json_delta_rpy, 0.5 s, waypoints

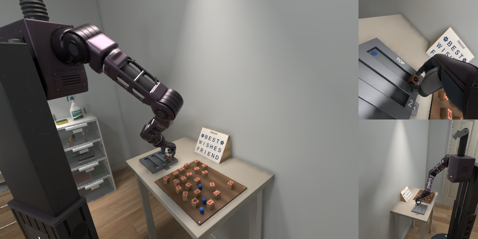R 359 -224 26, 1 0 -100, 87 -49 1, 15, tips 13 20 104, 13 57 105, 5 37 53, -8 35 47, -18 35 43. Base. Camera -355 -658 491, 85 42 -30, 41 -91 -11

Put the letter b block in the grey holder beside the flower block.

{"arm": {"position": {"x": -28.3, "y": -11.9, "z": 26.6}, "rotation": {"roll": 0.1, "pitch": 0.3, "yaw": 4.6}, "grip": 0.21, "thumb": {"thumb_x": 0.0, "thumb_y": -1.2, "thumb_z": 1.0}, "index": {"index_x": 0.0, "index_y": 2.0, "index_z": 0.0}, "middle": {"middle_x": 0.0, "middle_y": -1.2, "middle_z": 7.3}, "ring": {"ring_x": 0.0, "ring_y": -1.0, "ring_z": 6.4}, "little": {"little_x": 0.9, "little_y": -2.6, "little_z": 5.1}}, "base": {"forward": 0.1, "left": -0.2, "turn_left": 0.0}}
